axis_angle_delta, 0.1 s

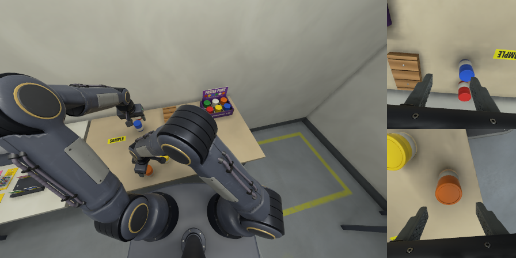R 271 249 129, 1 26 -97, -100 5 0, 76. L 503 298 230, 26 5 -96, -20 98 0, 59. Base. Head -1 55. Camera 44 0 788, 57 -2 -82, -2 -100 0

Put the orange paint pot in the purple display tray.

right position: 0.0 0.0 -0.6
left position: 0.0 0.0 0.0
base: 0.0 0.0 0.0
